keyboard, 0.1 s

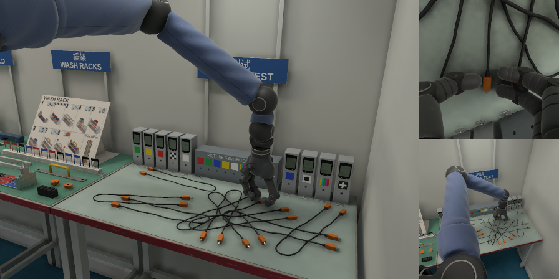R 182 530 1001, 6 99 12, -58 -6 81, 22, tips 0 -23 158, 15 22 160, -15 22 160. Base. Camera 543, 0 30 95, 100 -2 0

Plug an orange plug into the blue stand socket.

> f1
